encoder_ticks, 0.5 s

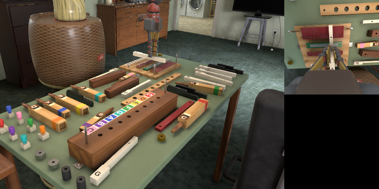R joints -10 13 40 107 -2 19 28, 464 73 98, 1 -1 -100, -28 -96 1, 12. Torso joints 263. Base. Camera 847 -1108 468, -31 84 -44, 93 35 3
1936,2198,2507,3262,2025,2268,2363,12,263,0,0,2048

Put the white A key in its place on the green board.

1939,2223,2519,3248,2047,2244,2340,7,263,0,0,2048
